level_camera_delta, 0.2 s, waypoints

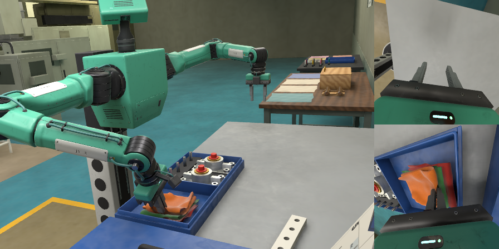R -108 479 847, 15 93 35, -41 38 -83, 3. L 323 346 1596, -1 100 1, 91 1 -41, 50. Base. Camera 526, -2 27 96, 100 7 0

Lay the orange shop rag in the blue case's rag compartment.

R500500500500500499515 L500500500500500500500 B500500500
